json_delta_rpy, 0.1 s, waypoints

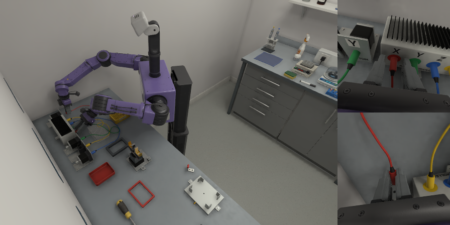R 657 -186 900, 10 6 -99, -50 87 0, 14. L 569 9 904, 73 44 -52, 51 -86 0, 36. Base. Camera 193 1000 1933, -17 -70 -69, -98 20 3

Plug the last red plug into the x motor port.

{"right": {"position": {"x": 21.9, "y": 5.3, "z": 0.0}, "rotation": {"roll": 0.1, "pitch": -0.7, "yaw": 0.4}, "grip": 0.00}, "left": {"position": {"x": -6.3, "y": -3.6, "z": 20.2}, "rotation": {"roll": -0.2, "pitch": 0.4, "yaw": -0.3}}, "base": {"forward": 0.1, "left": 0.0, "turn_left": 0.0}}
